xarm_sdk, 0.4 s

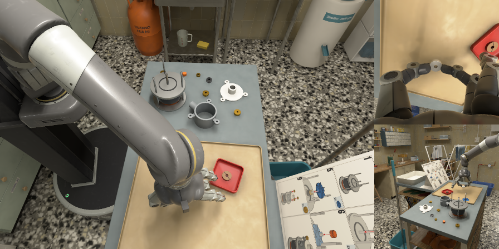R 470 -442 928, 0 -1 -100, 99 13 0, 21, tips 0 -25 158, 30 106 171, 0 19 160, -30 107 170. Camera 476 -603 1563, 6 53 -85, 99 -14 -2
arm.set_servo_cartesian([469.7, -441.9, 928.4, 179.9, 0.3, 97.4])
arm.set_gripper_position(118)
arm.move_thumb(0.0, -25.0, 158.3)
arm.move_index(30.3, 105.6, 170.9)
arm.move_middle(0.0, 19.4, 160.1)
arm.move_ring(-30.3, 106.5, 170.4)

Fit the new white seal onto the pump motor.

arm.set_servo_cartesian([470.4, -333.3, 967.9, 180.1, 0.0, 97.4])
arm.set_gripper_position(34)
arm.move_thumb(0.0, -18.2, 155.0)
arm.move_index(30.3, 98.6, 174.9)
arm.move_middle(0.0, 8.4, 155.2)
arm.move_ring(-30.3, 98.5, 174.4)
